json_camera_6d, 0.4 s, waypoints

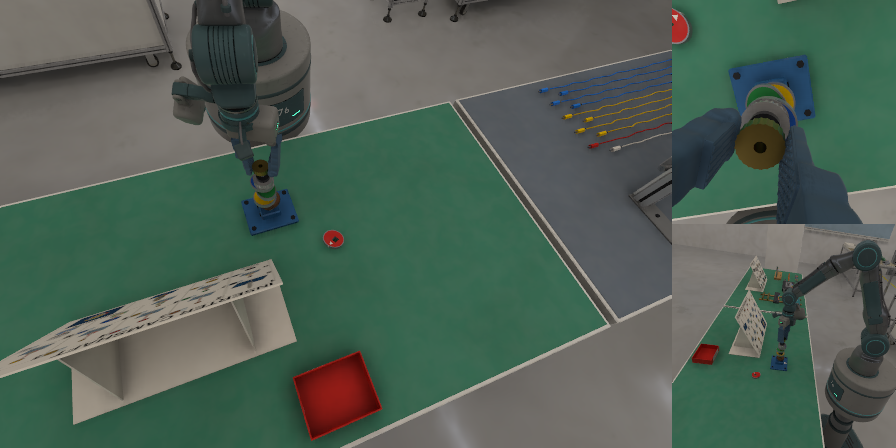R -168 -117 686, -7 46 88, -99 -13 -1, 33. Base. Camera 746, 7 -47 -88
{"arm": {"position": [-0.168, -0.117, 0.686], "rotation": [-0.110, 0.876, -0.469, -0.991, -0.132, -0.013], "gripper": 0.033}, "base": [0.000, 0.000, 0.000]}

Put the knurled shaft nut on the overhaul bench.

{"arm": {"position": [-0.117, -0.130, 0.667], "rotation": [-0.468, 0.767, -0.439, -0.881, -0.445, 0.162], "gripper": 0.023}, "base": [0.000, 0.000, 0.000]}
